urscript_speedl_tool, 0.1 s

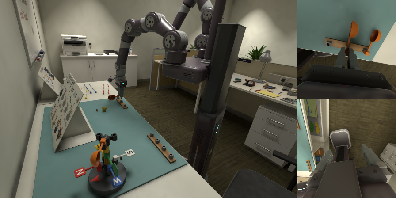R 187 185 1250, 0 100 0, 65 0 76, 94. L -185 438 1074, 0 100 0, -52 0 85, 14. Base. Camera 528, 2 39 92, 100 -6 0

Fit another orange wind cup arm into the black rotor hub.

speedl(in_tool([0.000, 0.000, 0.000, 0.00, 0.00, 0.00]), a=5) # right
rq_move(0) # right
speedl(in_tool([0.108, -0.188, -0.123, -0.27, 0.07, -1.05]), a=5) # left
rq_move(228) # left
set_base([0.000, 0.000, 0.00])
